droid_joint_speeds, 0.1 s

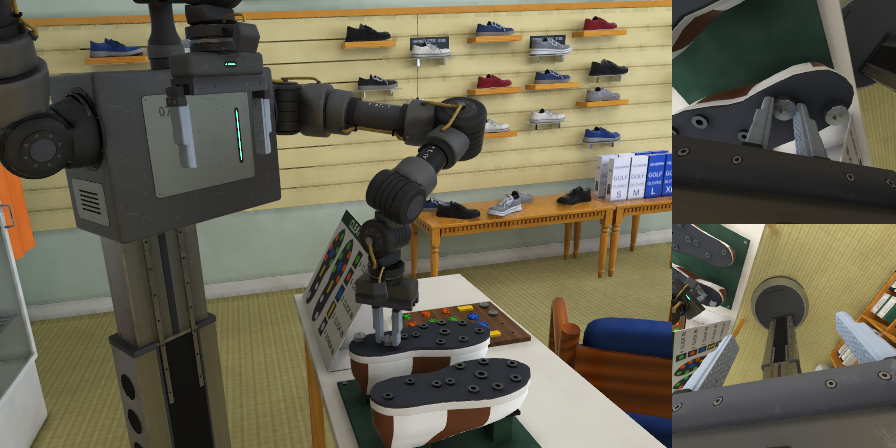R joints 160 14 -128 126 -36 46 -159, 366 -125 1356, 0 0 -100, 0 -100 0, 110. L joints 84 26 -116 120 -67 -19 107, 387 190 952, 0 0 -100, -97 -25 0, 23. Torso joints 895. Base. Camera 908 -529 1442, -64 72 -28, 76 65 -5

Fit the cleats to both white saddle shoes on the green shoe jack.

[0.01, 0.00, 0.01, 0.00, 0.00, 0.00, 0.01, 0.00, 0.02, 0.00, -0.04, 0.00, 0.04, 0.00, -1.94, 1.00, 0.000, 0.000, 0.000, 0.00]
